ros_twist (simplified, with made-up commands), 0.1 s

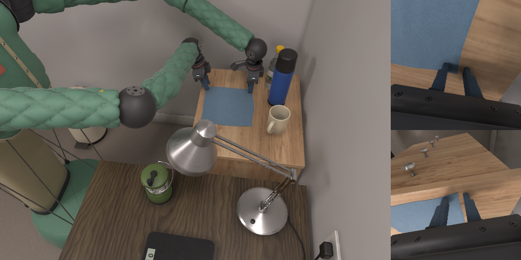R 715 396 775, 31 -2 -95, -4 100 -4, 30. L 914 404 773, 0 -3 -100, -4 100 -3, 30. Camera 863 -567 1736, -13 58 -80, 99 16 -5

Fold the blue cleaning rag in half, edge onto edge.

right_twist: {linear: {x: 0.005, y: -0.022, z: -0.001}, angular: {x: 0.00, y: 0.00, z: 0.00}}
right_gripper: {position: 0.015}
left_twist: {linear: {x: 0.002, y: -0.014, z: -0.003}, angular: {x: 0.00, y: 0.00, z: 0.00}}
left_gripper: {position: 0.015}
